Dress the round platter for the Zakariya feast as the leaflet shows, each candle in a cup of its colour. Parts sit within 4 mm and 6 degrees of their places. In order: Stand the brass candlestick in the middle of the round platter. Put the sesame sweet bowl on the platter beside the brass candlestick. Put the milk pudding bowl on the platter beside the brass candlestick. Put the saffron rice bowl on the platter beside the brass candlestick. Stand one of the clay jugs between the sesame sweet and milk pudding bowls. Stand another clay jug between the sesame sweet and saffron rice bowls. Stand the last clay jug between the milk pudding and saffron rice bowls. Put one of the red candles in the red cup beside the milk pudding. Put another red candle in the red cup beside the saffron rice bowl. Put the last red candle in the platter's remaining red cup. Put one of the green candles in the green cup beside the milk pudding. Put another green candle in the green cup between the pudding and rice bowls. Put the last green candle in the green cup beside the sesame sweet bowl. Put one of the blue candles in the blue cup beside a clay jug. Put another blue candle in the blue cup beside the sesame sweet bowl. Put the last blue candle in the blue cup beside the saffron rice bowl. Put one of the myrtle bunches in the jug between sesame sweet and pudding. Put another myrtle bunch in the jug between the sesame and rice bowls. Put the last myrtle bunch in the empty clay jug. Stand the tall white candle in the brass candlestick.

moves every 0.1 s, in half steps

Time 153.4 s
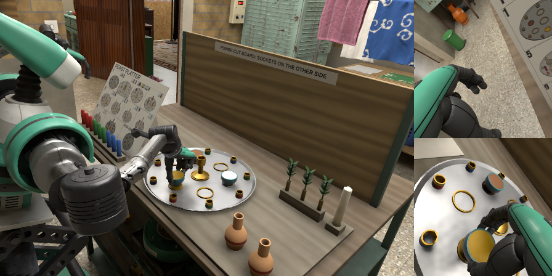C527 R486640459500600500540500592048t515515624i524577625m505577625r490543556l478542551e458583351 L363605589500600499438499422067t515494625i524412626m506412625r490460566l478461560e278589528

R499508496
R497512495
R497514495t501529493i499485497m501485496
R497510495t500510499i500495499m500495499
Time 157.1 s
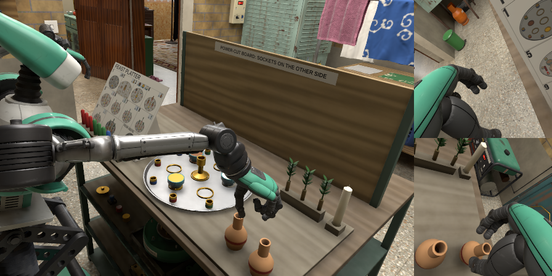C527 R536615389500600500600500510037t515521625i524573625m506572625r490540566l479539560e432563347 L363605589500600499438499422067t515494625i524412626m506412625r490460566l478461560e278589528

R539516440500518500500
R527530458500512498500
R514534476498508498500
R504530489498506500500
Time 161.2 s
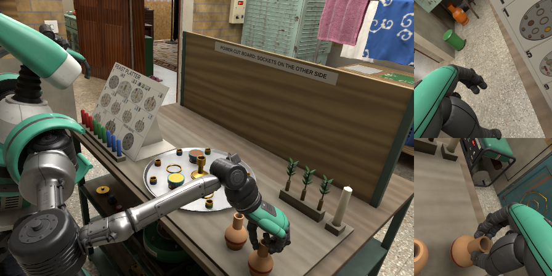C527 R543629379500600500600500498017t515530625i524562625m506563625r490540566l479539559e442601340 L363605589500600499438499422067t515494625i524412626m506412625r490460566l478461560e278589528

Rt502524491i498490496m499488495r500500497
R498498500t502524491i498488496r500500497l501501497
R498484500m500487494
R498468502500498500500r500500497
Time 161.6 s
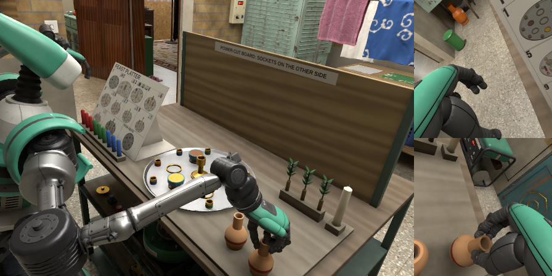C527 R543628379500600500600500498015t516532624i524562625m505563625r490540561l479540555e442601340 L363605589499600499438499422067t515494625i524412626m506412625r490460566l478461560e278589528

R500450512500496498500r500500497l500500498
R502442525500494498500t502526490m500487494l500500498e554498527
R505446539500494500500t502529487i498486494m500485493r500501497l500500498
R509456556500494500500t503532485i497484494m500483492l500501498
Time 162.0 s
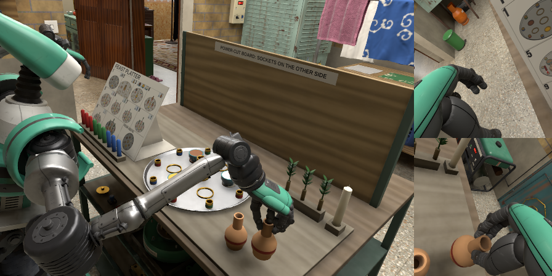C527 R544617385500600501600500501015t516532624i524562625m505563625r490540558l479540553e448601343 L363605589499600499438499422067t515494625i524412626m506412625r490460566l478461560e278589528

R512472573500492500500t503534484i497483493
R514484587500490500500r499501499
R512494597500490500500t503533485l500501499
R509500603500488500500
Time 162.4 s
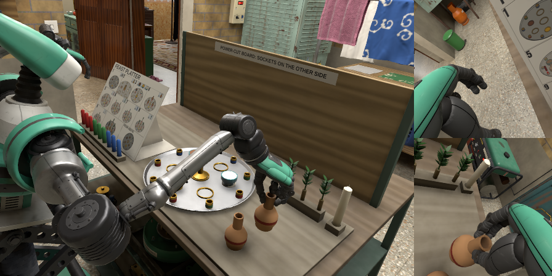C527 R548612403500600500600500508015t515533624i524562625m506563625r490541557l479541551e459598350 L363605589499600499438499422067t515494625i524412626m506412625r490460566l478461560e278589528

R503504604500486500500m499482491r500502499
R495502603500486498500
R485502603500486498500
R479502602500484500500e551490559
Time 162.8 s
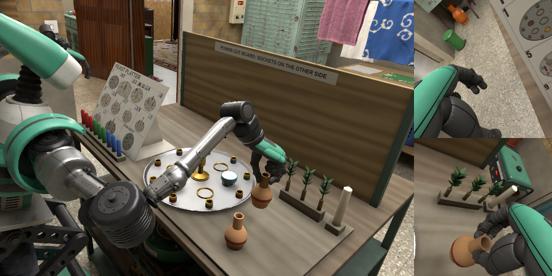C527 R547613426500600500598500518014t514533624i524561625m505563625r490543556l478542551e468597359 L363605589499600499438499422067t515494625i524412626m506412625r490460566l478461560e278589528

R473502601500484500500e547488561
R469500600502484498500
R463504599500484500500
R461504597500484500500t506533484
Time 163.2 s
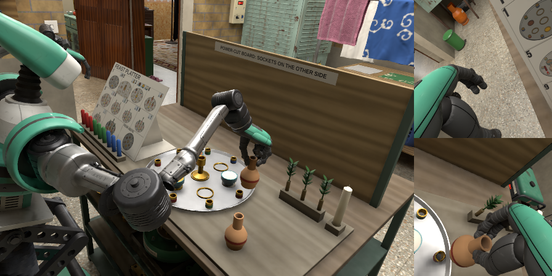C527 R541614448500600500595500530014t514533624i524561625m505563625r490543556l478542551e475595369 L363605589499600499438499422067t515494625i524412626m506412625r490460566l478461560e278589528

R461502597502486500500
R459502597502486500500
R459502597500488500500
R459504597500490498500
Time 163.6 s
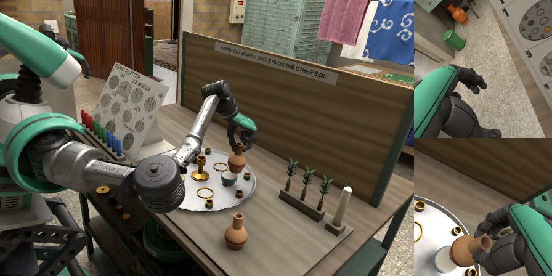C527 R533614470500600500592500540014t515533624i524562625m505563625r490543556l478542551e481594381 L363605589499600499438499422067t515494625i524412626m506412625r490460566l478461560e278589528

R462510593502490498500e524490585
R463520585502490500500
R470530568500492500500
R478544549500494500500
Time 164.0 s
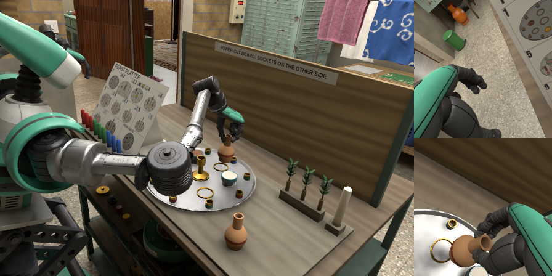C527 R526618489500600500589500546014t515533624i524562625m505563625r490543556l478542551e485593394 L363605589499600499438499422067t515494625i524412626m506412625r490460566l478461560e278589528

R485542528
R492536511502498500500
R496518501
hold
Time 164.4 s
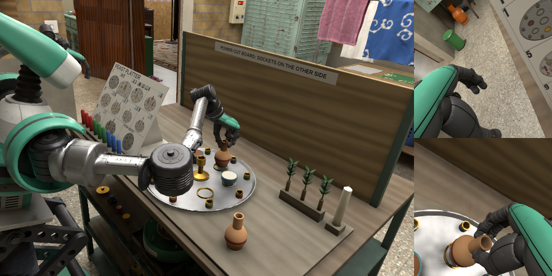C527 R524626493500600500588500548014t515533624i524562625m505563625r490543556l478542551e485595396 L363605589499600499438499422067t515494625i524412626m506412625r490460566l478461560e278589528

Rt505532485i496482493
hold
R496502497
R495506495501500496500
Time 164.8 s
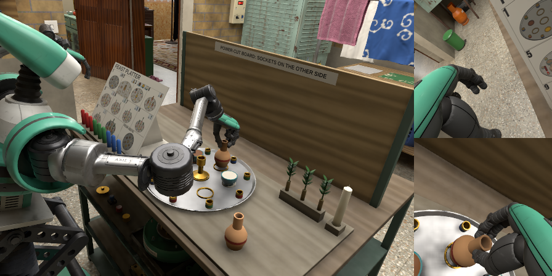C527 R524626493500600500588500548014t515533624i523562625m504562625r490543556l478542551e485595396 L363605589500600499438499422067t515494625i524412626m506412625r490460566l478461560e278589528

R491510494503500494500
R493514495
R497514495500500498500t503525490i498486495m501486494
R498510500t501509497i499495498m501495498
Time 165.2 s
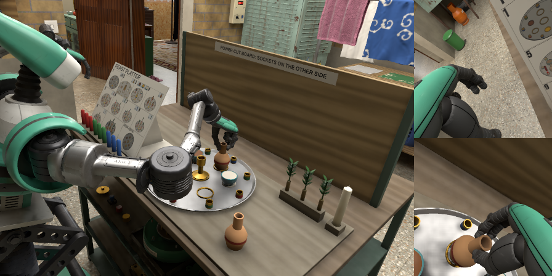C527 R524628493503600501588497548014t515533624i523562625m504562625r490543556l478542551e485596394 L363605589500600499438499422067t515494625i524412626m506412625r490460566l478461560e278589528

R498506500t500499500i500501500m500501500
Rt500499500
Rt500499500i500502500m499502500
Rt500499500i500502500m500502500
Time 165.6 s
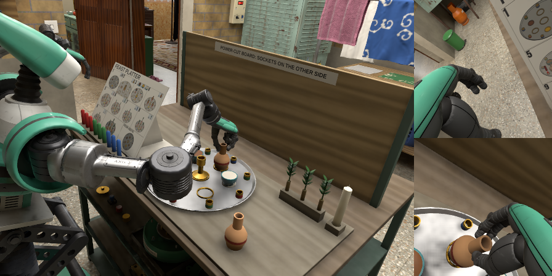C527 R524629493503600501588497548019t514530624i523564625m504564625r490543556l478542551e485596394 L363605589500600499438499422067t515494625i524412626m506412625r490460566l478461560e278589528

Rt501494500i500506500m500506500r500499501l500499501
Rt501490500i500509500m501509500r500500503
Rt501492500i500506500m501506500r500499504l500499504
Rt500496500i500502500m502502500r500497504l500499504
